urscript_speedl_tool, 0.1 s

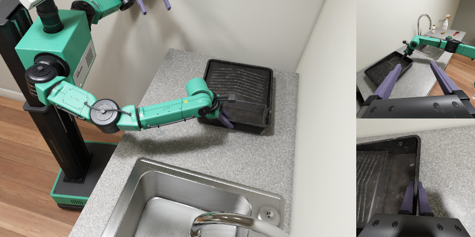R 202 825 667, 59 81 8, -23 26 -94, 9. L -71 531 948, 37 41 -83, -90 -4 -43, 80. Camera 1782, 1 77 64, 100 -1 0

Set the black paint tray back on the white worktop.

speedl(in_tool([-0.010, 0.003, 0.027, 0.00, 0.00, 0.00]), a=5) # right
rq_move(239) # right
speedl(in_tool([0.000, 0.000, 0.000, 0.00, 0.00, 0.00]), a=5) # left
rq_move(0) # left
